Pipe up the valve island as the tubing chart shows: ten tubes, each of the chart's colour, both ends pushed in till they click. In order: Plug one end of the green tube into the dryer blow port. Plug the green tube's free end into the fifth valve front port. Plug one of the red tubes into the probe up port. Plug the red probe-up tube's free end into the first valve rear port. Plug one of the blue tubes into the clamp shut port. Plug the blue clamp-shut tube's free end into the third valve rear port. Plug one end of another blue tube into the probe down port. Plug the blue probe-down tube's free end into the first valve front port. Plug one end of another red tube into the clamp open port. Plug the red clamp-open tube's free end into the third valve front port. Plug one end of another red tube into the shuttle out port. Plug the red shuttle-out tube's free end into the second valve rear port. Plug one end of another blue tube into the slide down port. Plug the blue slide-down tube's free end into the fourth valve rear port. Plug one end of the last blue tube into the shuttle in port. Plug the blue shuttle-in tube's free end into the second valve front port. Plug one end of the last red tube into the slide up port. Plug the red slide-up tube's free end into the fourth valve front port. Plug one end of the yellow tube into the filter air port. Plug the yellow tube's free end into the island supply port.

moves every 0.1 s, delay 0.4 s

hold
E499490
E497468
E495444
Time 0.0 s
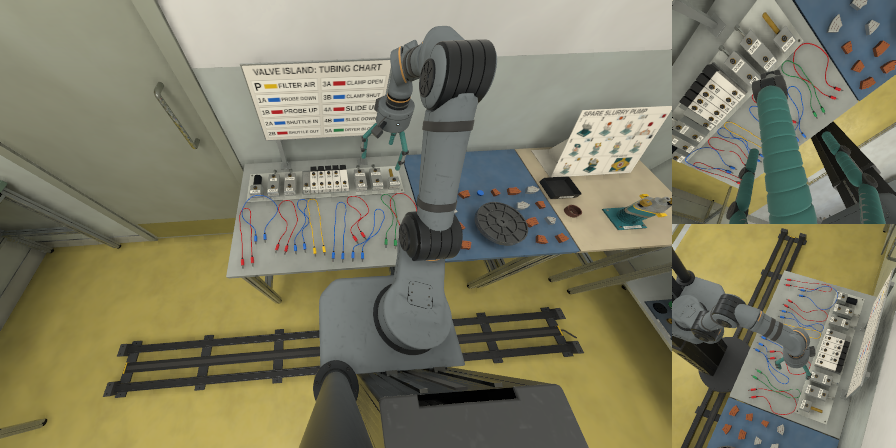C561 R543645397499600499600501507128e548550343 E496561

E495434
E496446
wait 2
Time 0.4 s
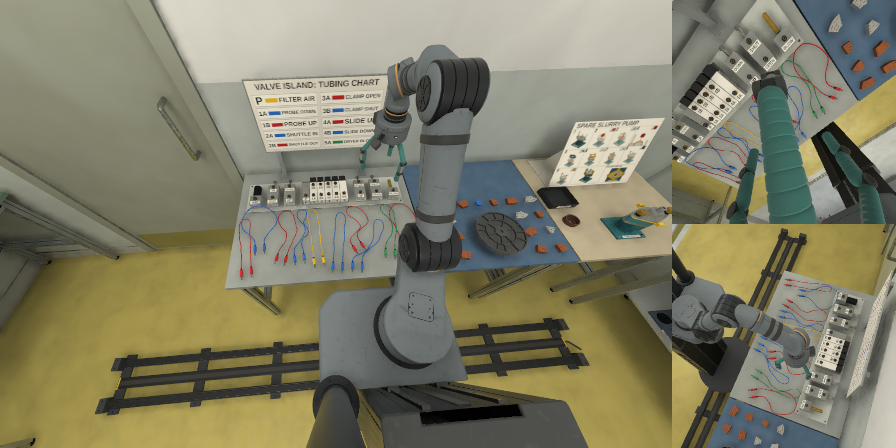C553 R540648395499600499600501508128e547553342 E496552

hold
hold
hold
hold
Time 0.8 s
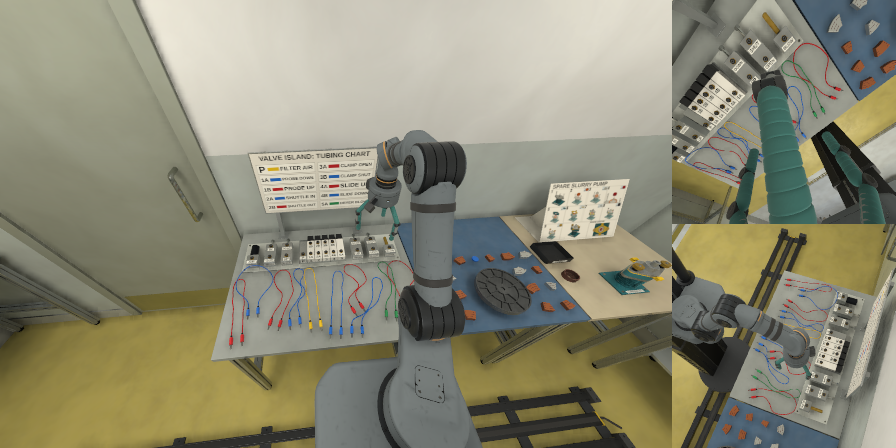C544 R539651394499600499600501510128e546556340 E495544

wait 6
R501489490500504500460
R502478479500509500460
R503472472500513500460
R503471470500516500460
R503472471500517499460
R503473473499517499460
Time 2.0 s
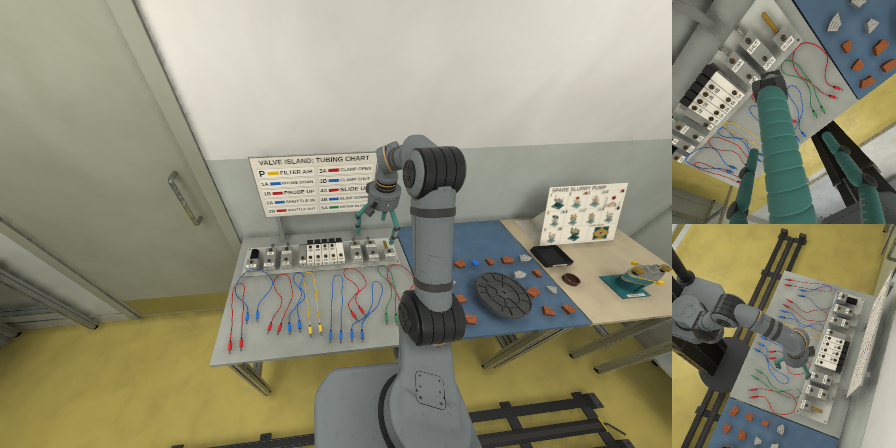C544 R539648391499600500600501505126e546553335 E495544

R502472472499517500460
R503472472499516500460
R503476476499512500460
R502482482498508500460
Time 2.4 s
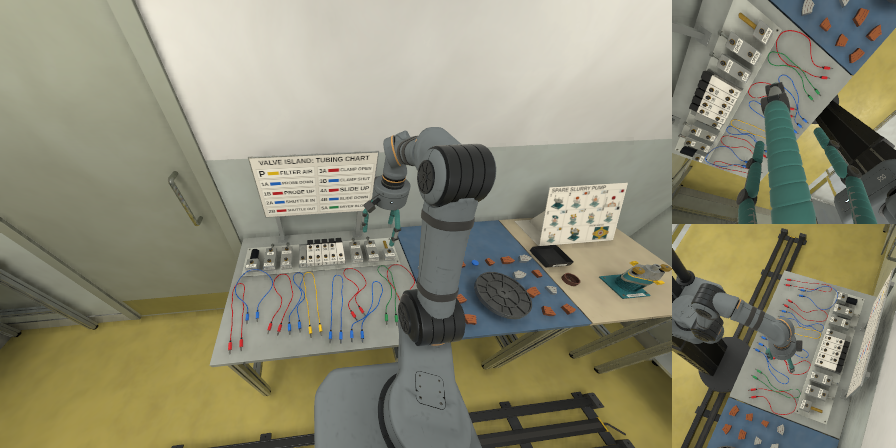C544 R540636379500600501598500482093e547546320 E495544

R501491490498504499466
R500497497
R499500500499500500500
hold
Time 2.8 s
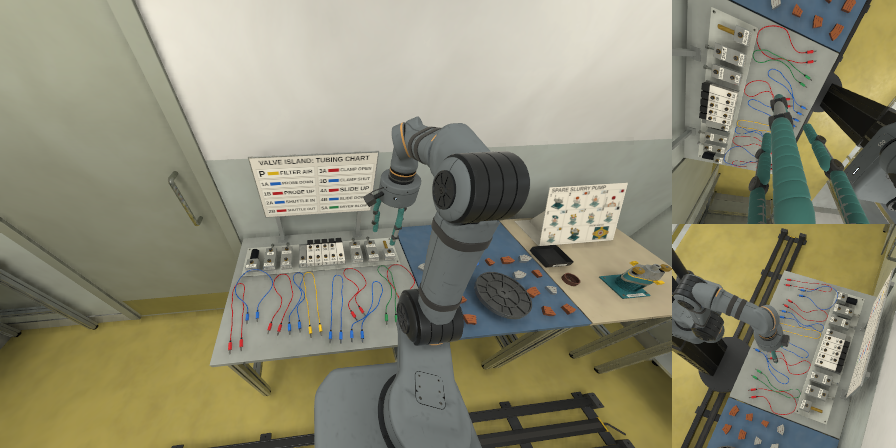C544 R542624367500600501592501461052e548544309 E495544

R501500500
hold
hold
R500501500
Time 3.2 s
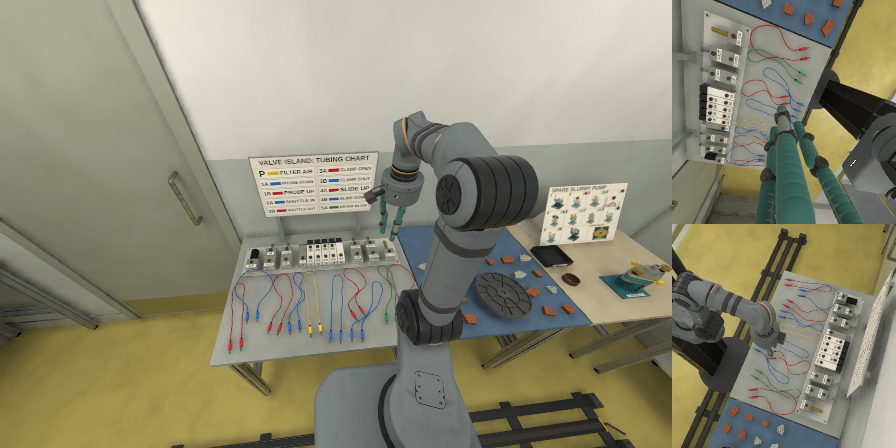C544 R542623366500600500592500460027e548544309 E495544

R500504500e501504500
R500509500e501509500
R500513500e500514500
R500517500e500518500
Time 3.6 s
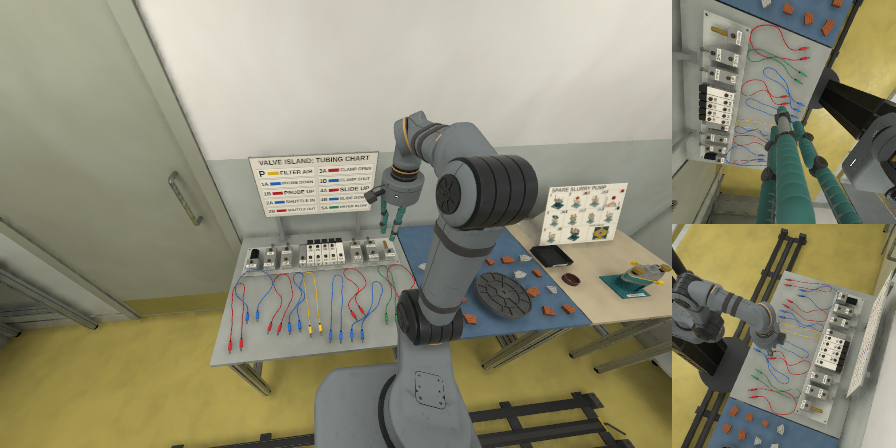C544 R542623366500600500592500460027e548544309 E495544

R500521500e500521500
R500525500e500521501
R500526500e500520501
R500522500e500520500
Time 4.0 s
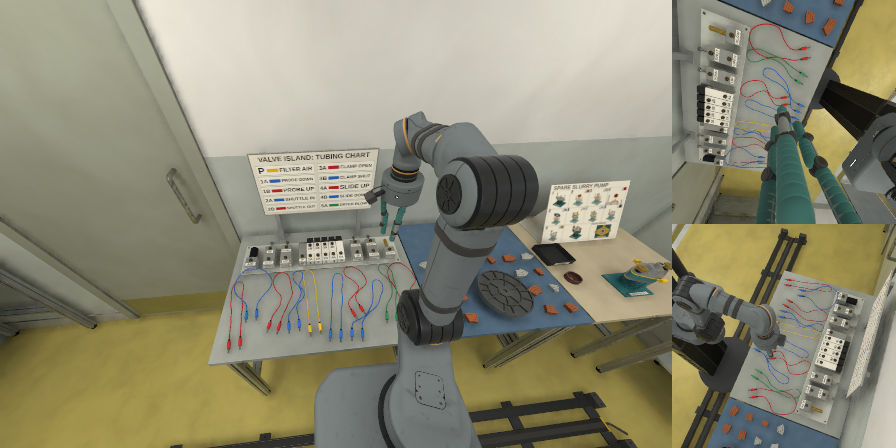C544 R542623366500600500592500460027e549544309 E495544

R500519500e500520500
R500520500e500520500
R500521500e500520500
R500520500e500520500
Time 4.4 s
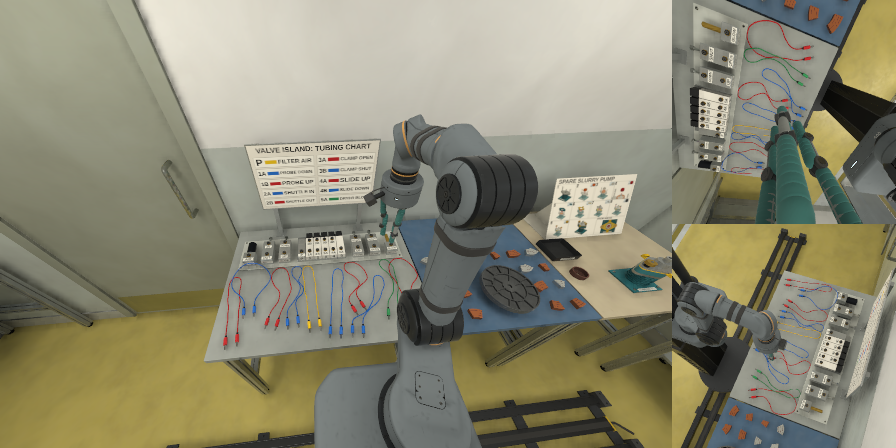C544 R542625366500600500592500460027e549543309 E495544

R500518500e500520500
R500519500e500520500
R500520500e500520500
R500520500e500520500
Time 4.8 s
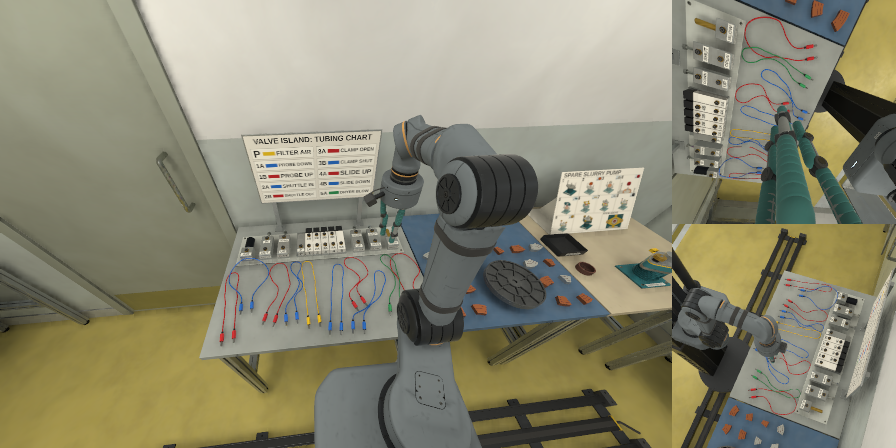C544 R542625366500600500592500460027e548543309 E495544

R500520500e500520500
R500520500e500520500
R500519500e500520500
R500520500e500520500
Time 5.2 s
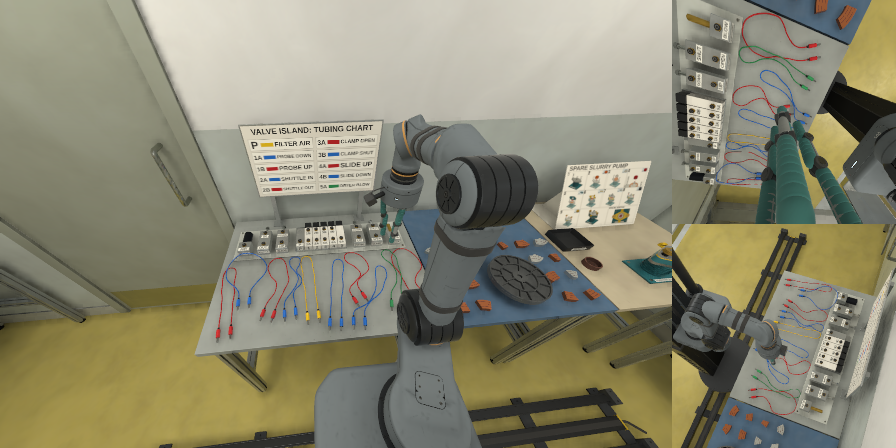C544 R542625366500600500592500460027e548543309 E495544

R500521500e500520500
R500521500e500520500
R500520500e500520500
R500519500e500520500
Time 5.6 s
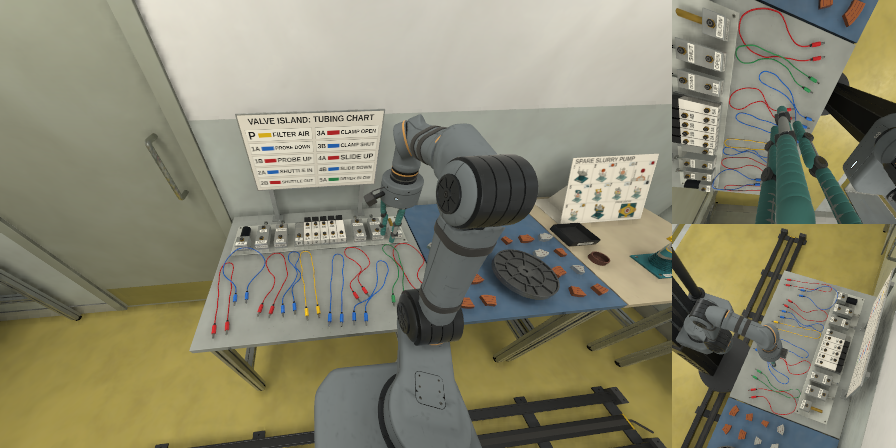C544 R542625366500600500592500460027e548544309 E495544

R500519500e500520500
R500519500e500520500
R500519500e500520500
R500519500e500520500
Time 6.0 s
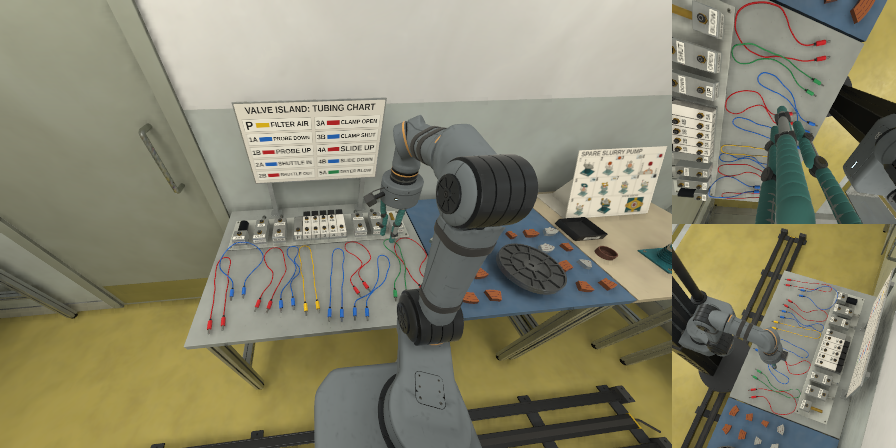C544 R542625366500600500592500460027e548544309 E495544

R500519500e500520500
R500516500e500520500
R500511500e500517500
R500506500e500510500
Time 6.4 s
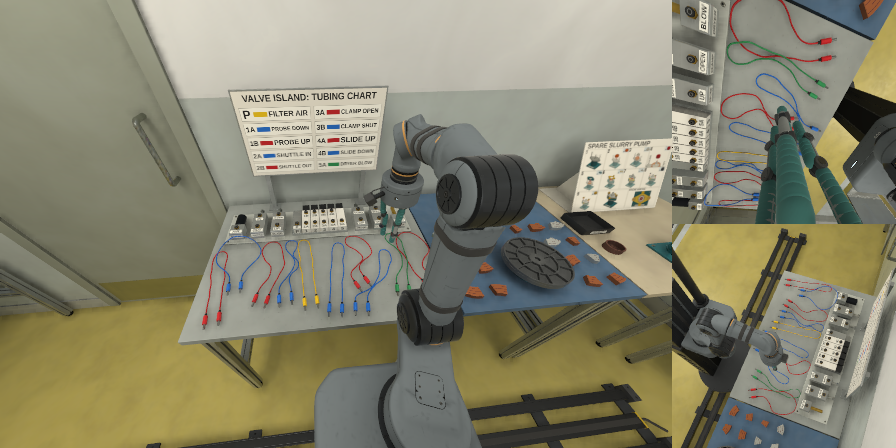C544 R542625366500600500592500460027e548543309 E495544

R500503500
hold
hold
hold
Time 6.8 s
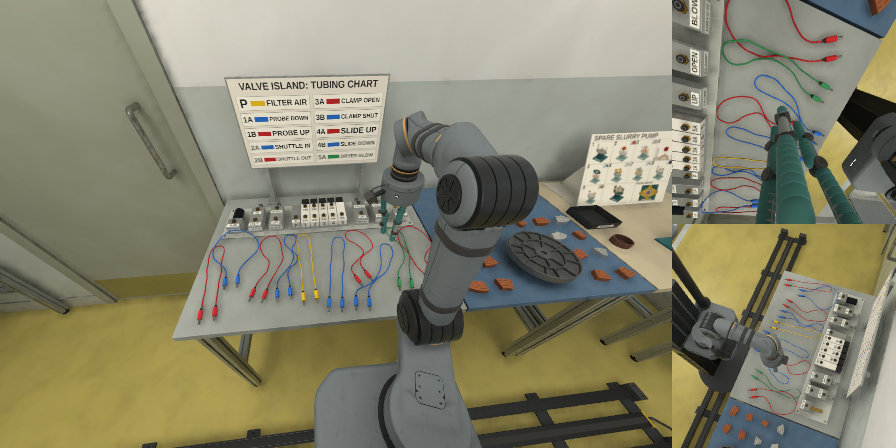C544 R542623366500600500592500460027e549544309 E495544

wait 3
R509507496493503499500
R518514492486505499500
R521517492483506499500
R519515492483506499500
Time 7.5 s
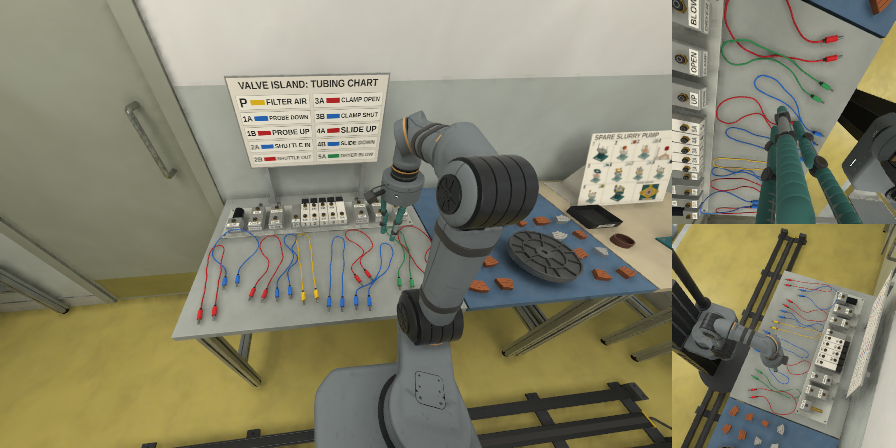C544 R542623366500600499592499460027e549544309 E495544

R517513492483506500500
R517513493483506500500
R518514493483506500500
R518515492483505500500
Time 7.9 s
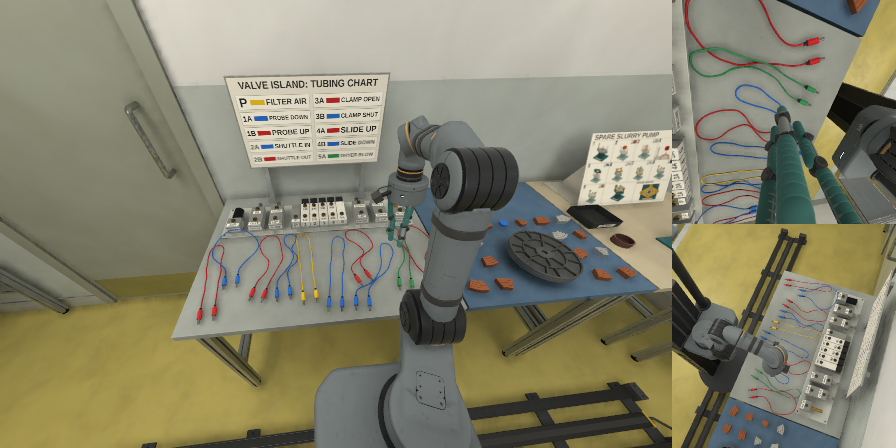C544 R550629363501597477588488454027e551547322 E495544

R518515492485505501500
R516513493488504501500
R510508495493502501500
hold
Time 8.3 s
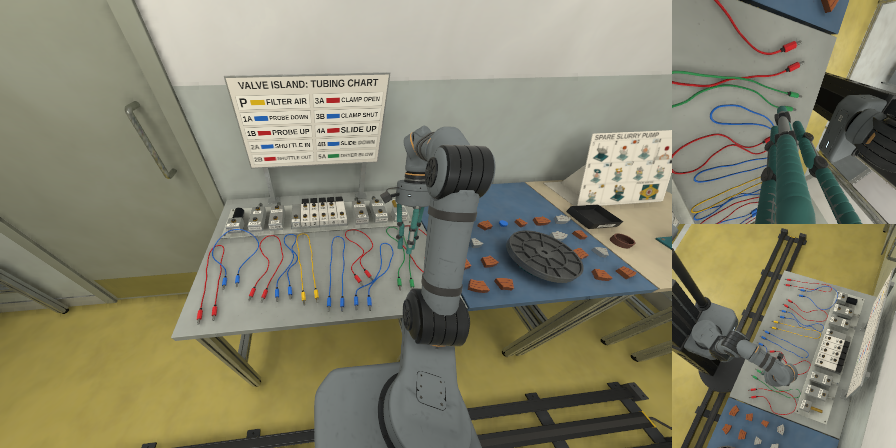C544 R557635360497588453584476451027e555555338 E495544

R500500500500500499500
R500500500
hold
hold
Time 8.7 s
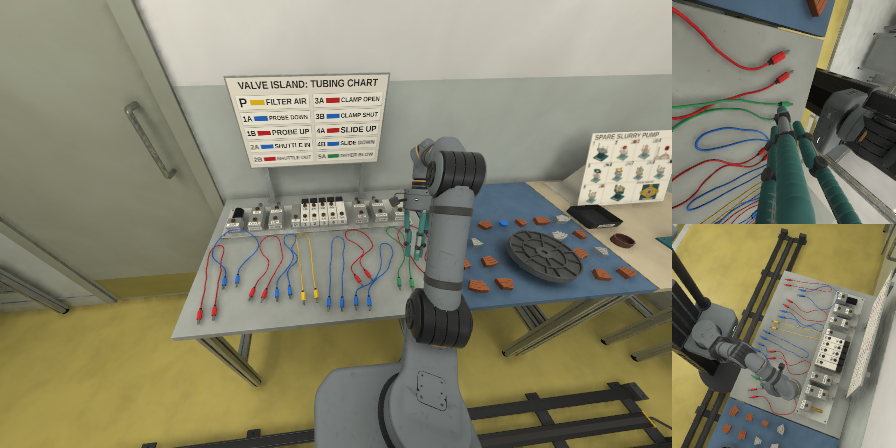C544 R562638358494582443582472451027e559560345 E495544

hold
R499505491494500501500
R498510482488500502500
R498513479484500502500
R498513480483500502500
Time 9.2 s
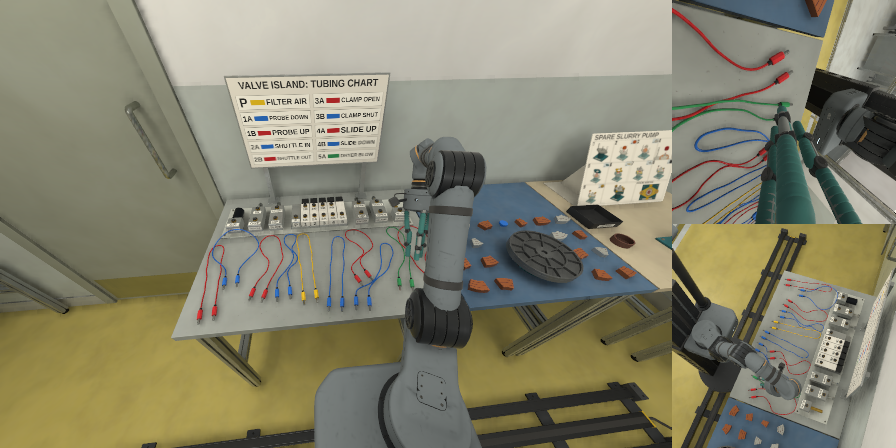C544 R562638358495581442582471451027e559560345 E495544

R498516482484500501500
R498519484486500501500
R498518489492500501500
R499514495
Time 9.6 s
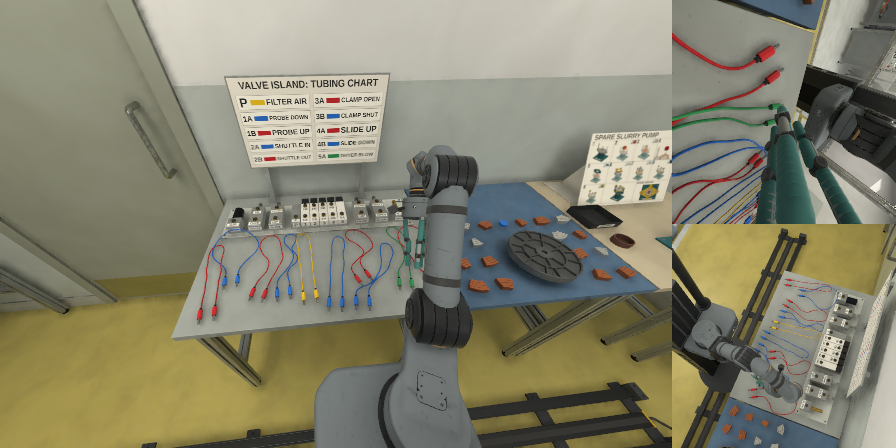C544 R561643350493567426583463458027e560567352 E495544

R500507498
R500502500
hold
hold
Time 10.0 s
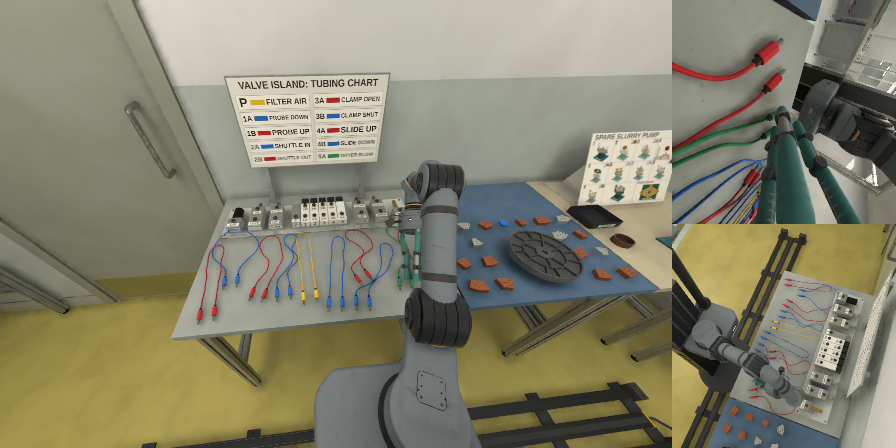C544 R560651345492557418584459463027e561575358 E495544

hold
R500502500
R500504500
R500505500
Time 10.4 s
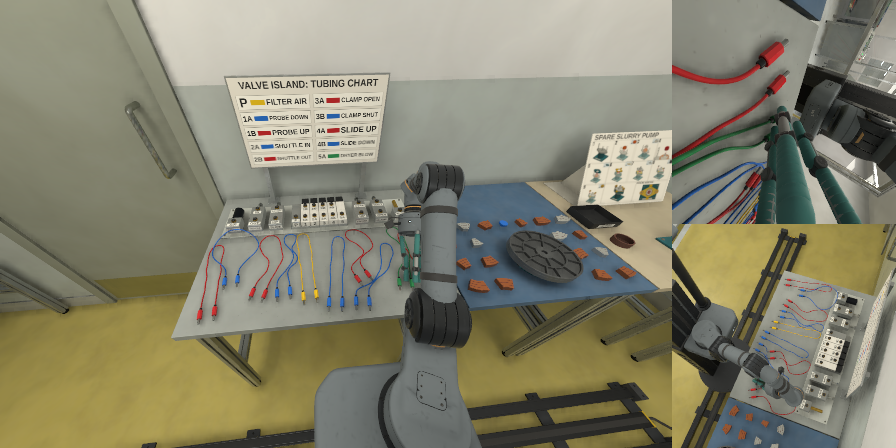C544 R560651345492557418584459463027e561574358 E495544

R500505500
R500500500
hold
hold
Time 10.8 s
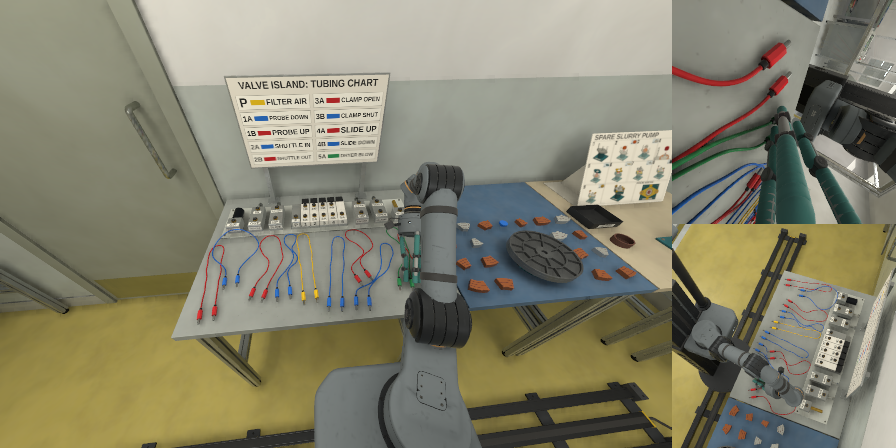C544 R560652345492557418583459463027e561575359 E495544

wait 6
R500501500500500500473
R500502500
hold
hold
hold
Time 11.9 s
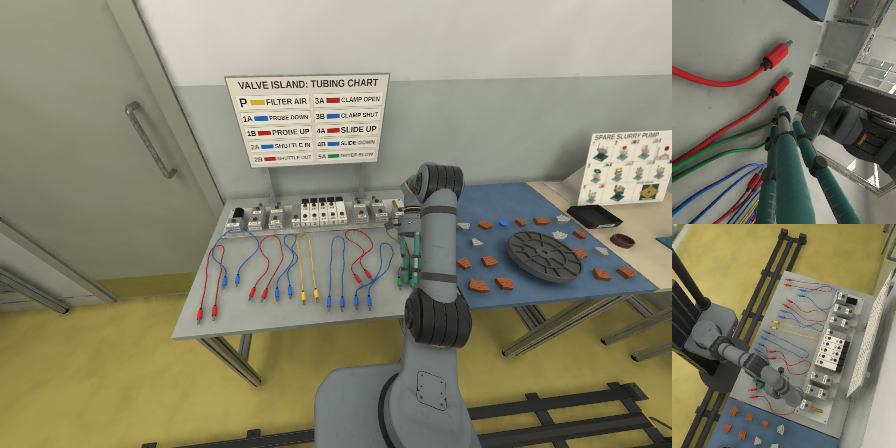C544 R560652345492557418583459463027e561575359 E495544

hold
hold
hold
hold
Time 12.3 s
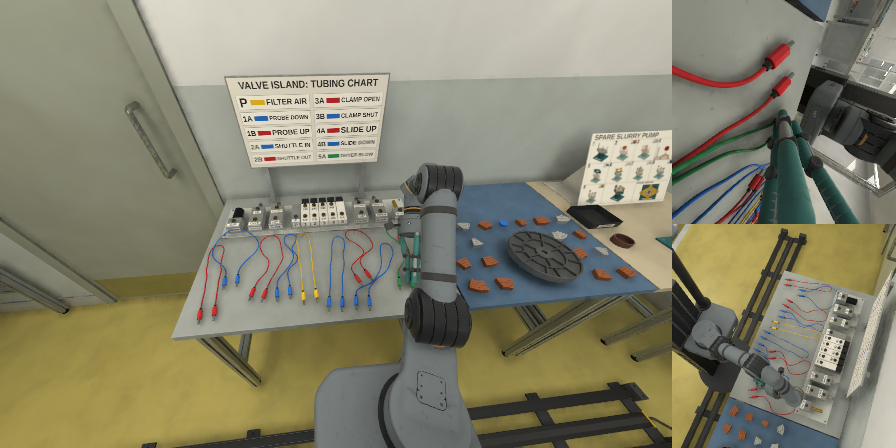C544 R560653345492557418584459463015e561575359 E495544

R500485500501500500500
R500468500504500499500
R500456501509499499500
R500452504513498499500
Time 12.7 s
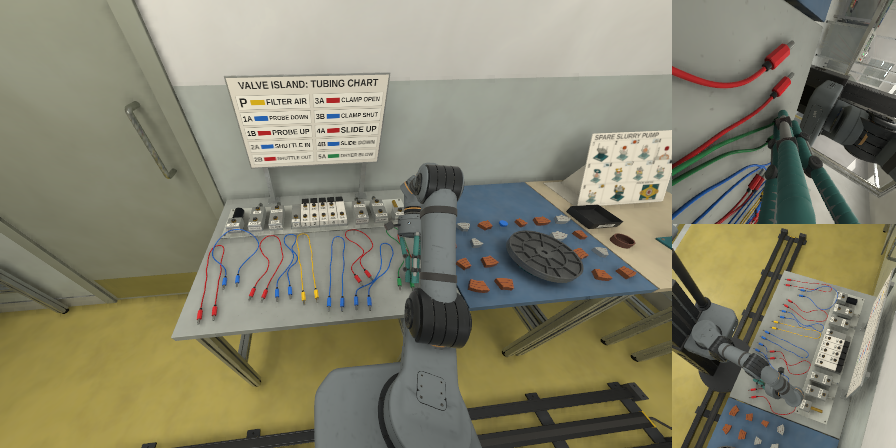C544 R560653345492557418583459463014e561575359 E495544

R500455513515497498500
R500461520516497498500
R500471526516498499500
R501480530517498499500
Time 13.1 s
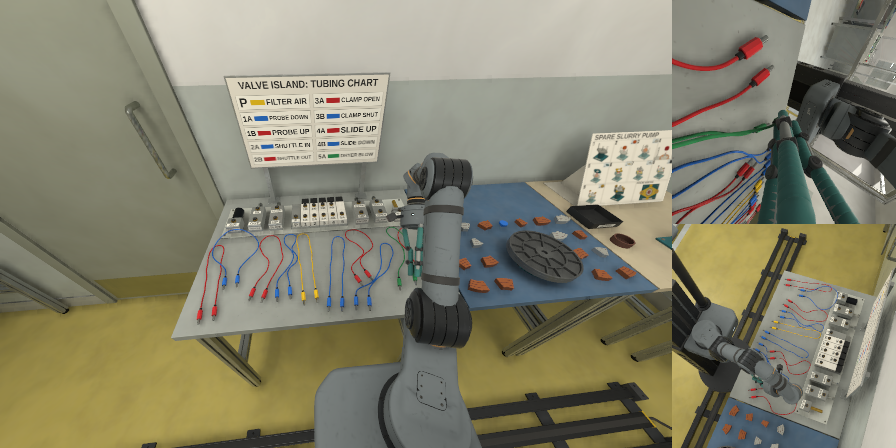C544 R560638345493566425584463460014e559561347 E495544

R502486531517498499500
R501490531518498499500
R502492531518497499500
R502493530519497499500
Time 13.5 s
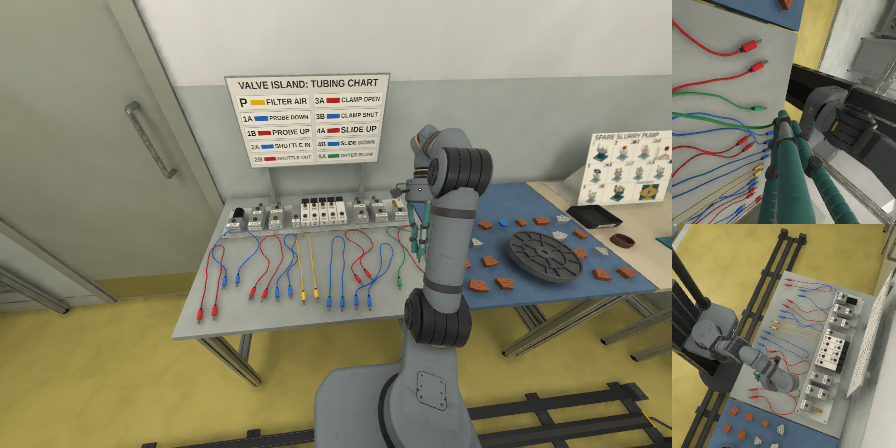C544 R560623355497583444584472454014e557555338 E495544

R501493530519498500500
R501492529519498500500
R502493529519497500500
R502494529519497500500
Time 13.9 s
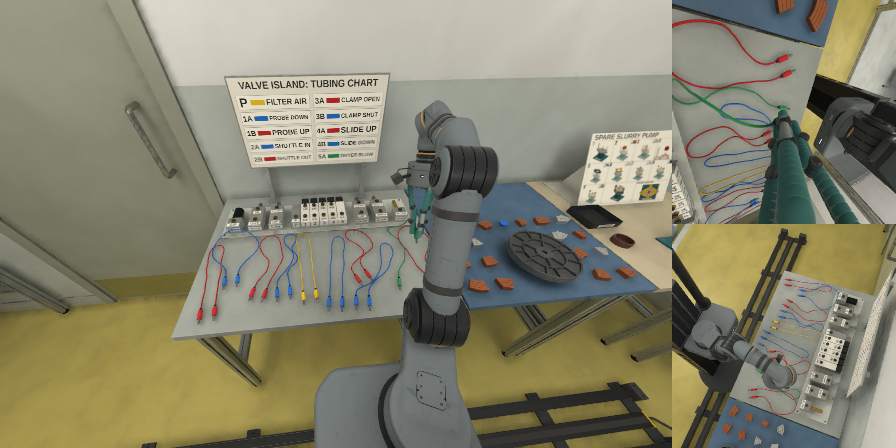C544 R561619369500596471586485451014e556552333 E495544

R502494529519497501500
R502494530519498501500
R502494531520498501500
R502495532520498501500
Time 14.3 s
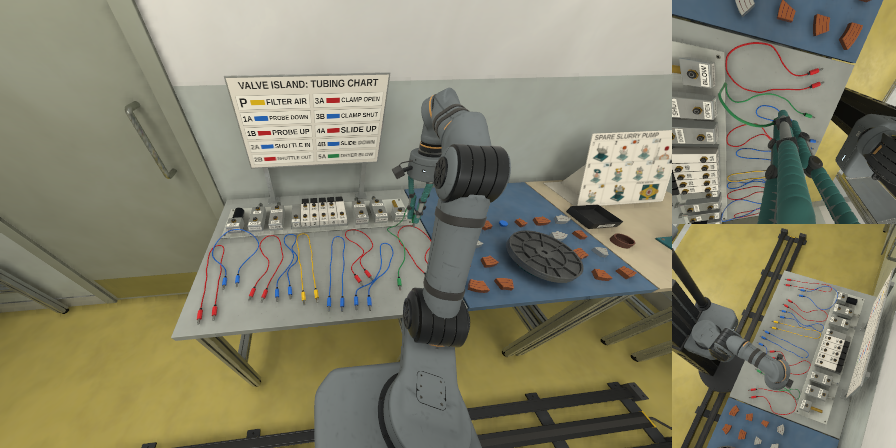C544 R562616380500600494588497452014e555549326 E495544

R503497533519498501500
R503501535519497501500
R503511536519497502500
R503522535519497502500
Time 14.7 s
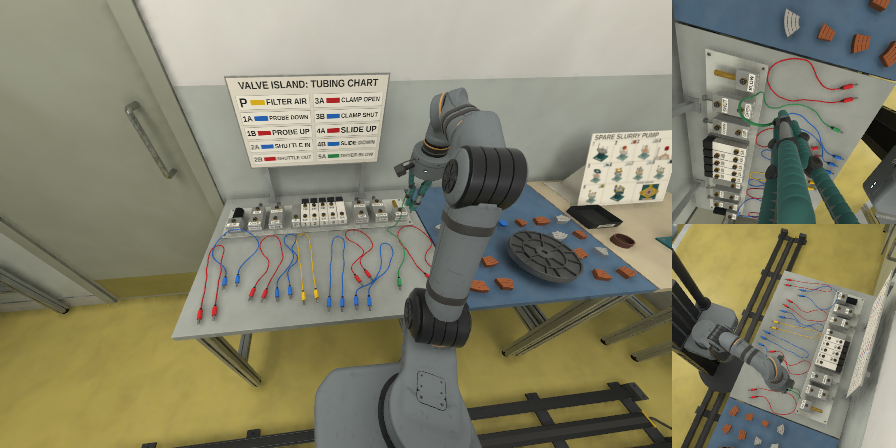C544 R562614395498597525589512457014e556546319 E495544

R502532528515498502500
R501537520511499501500
R502532513
R502524507502500500500
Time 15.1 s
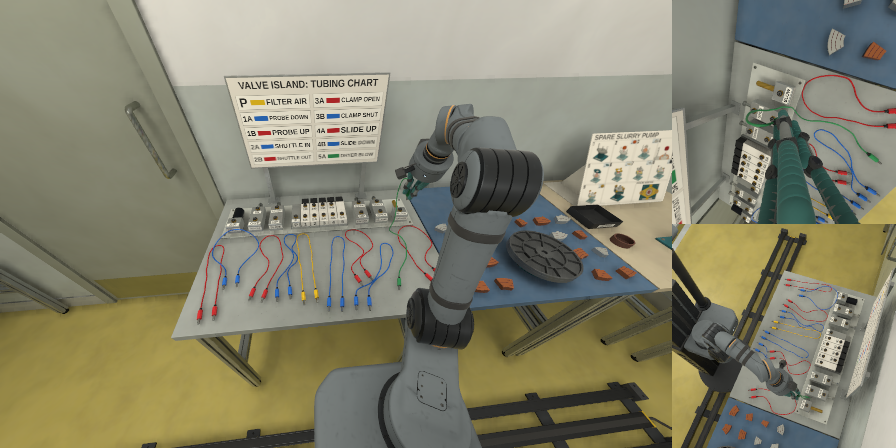C544 R563618410495587549591525466014e558546317 E495544

R501513503
hold
hold
hold
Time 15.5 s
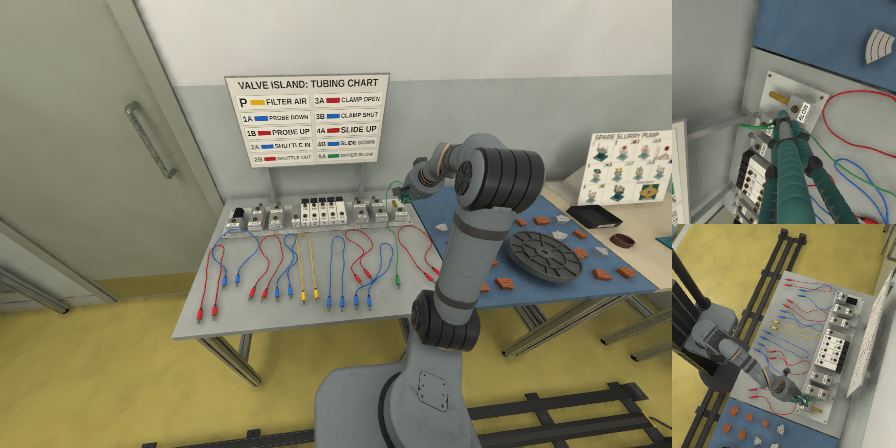C544 R564631417494582557591529469014e561548321 E495544

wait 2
R500501500
R500503499
R500505499
R501505499
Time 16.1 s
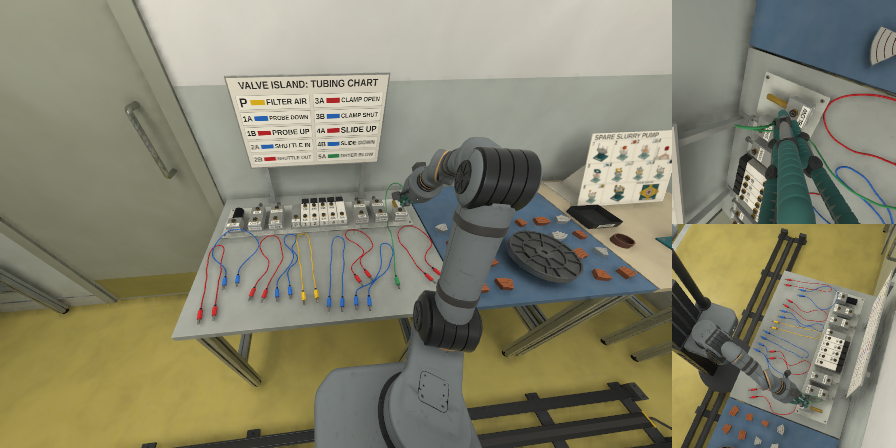C544 R564633417494581558590529469014e561548322 E495544

R501505500
R500506500
R499506500
R500505500
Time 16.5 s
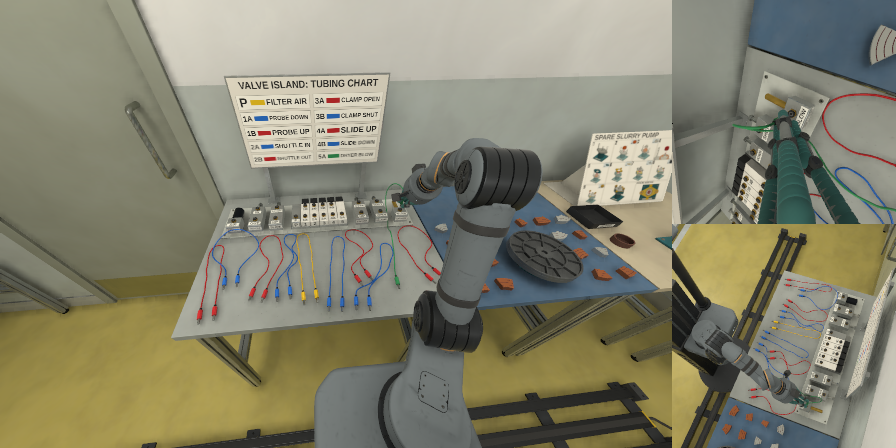C544 R564634417494581558591529469014e562548322 E495544

R500504500
R500504500
R500505500
R499506500
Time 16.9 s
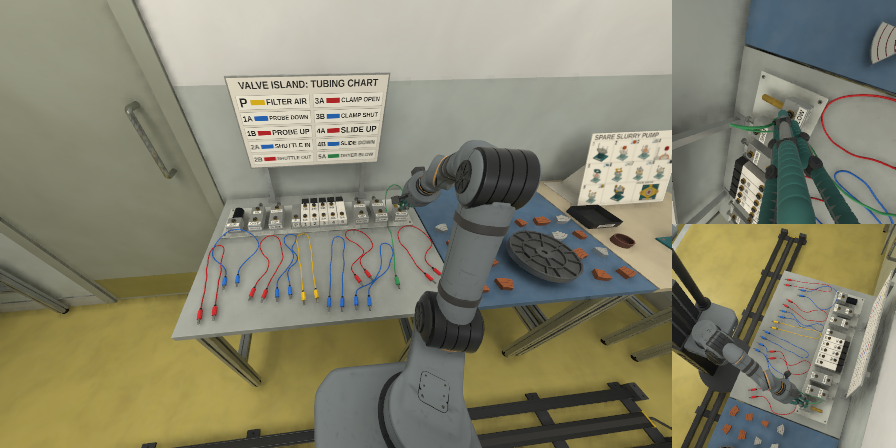C544 R564637417494581558590529469014e562548323 E495544

R499506500
R499508500
R499508500
R499508500
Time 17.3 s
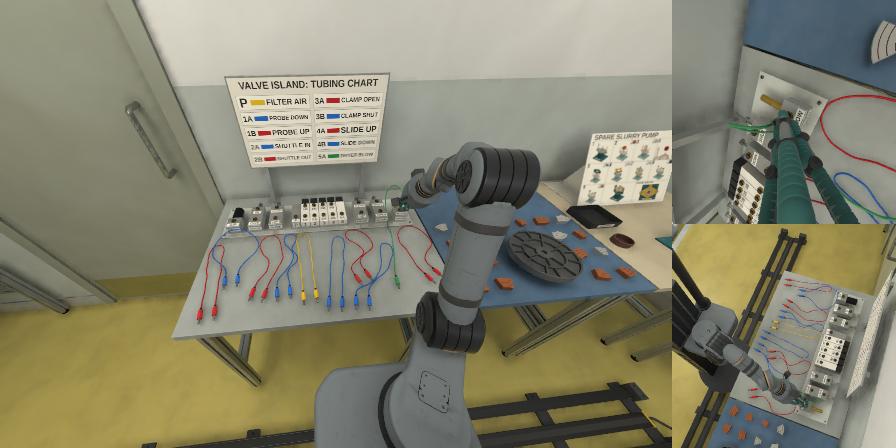C544 R565638417494581558591529469014e562549324 E495544

R499510500
R500501501500500500500
R500500501499500500500
hold
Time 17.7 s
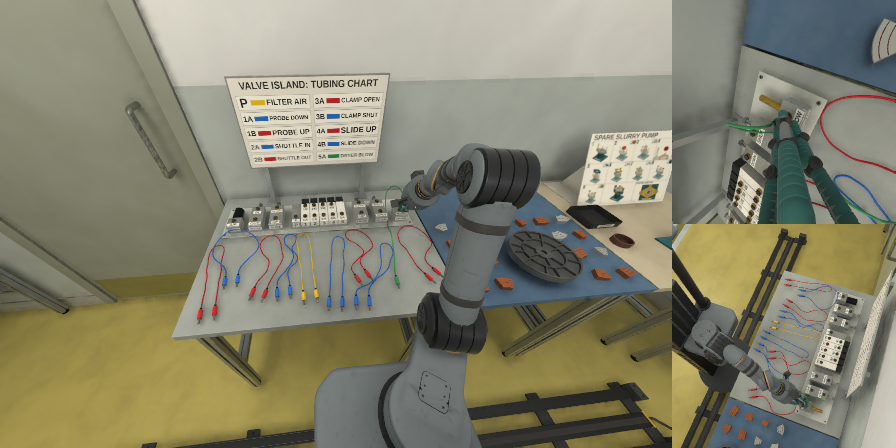C544 R565639417494580559591529469014e563549325 E495544

hold
hold
hold
R499504500499500500500
